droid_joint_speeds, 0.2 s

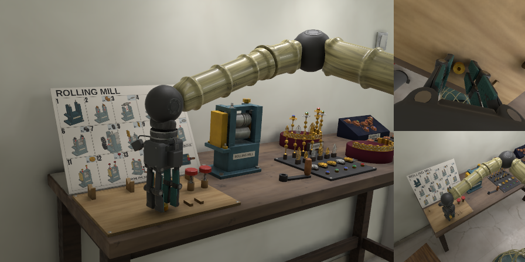R joints 105 30 67 94 102 74 -100, 787 -69 28, -1 0 -100, -33 -94 1, 36. Torso joints 541. Base. Camera 369 740 400, 37 -90 -22, -92 -39 4

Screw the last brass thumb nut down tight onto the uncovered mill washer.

[-0.03, 0.00, -0.02, 0.00, -0.02, -0.03, 0.00, 0.68, 0.000, 0.000, 0.000, 0.00]
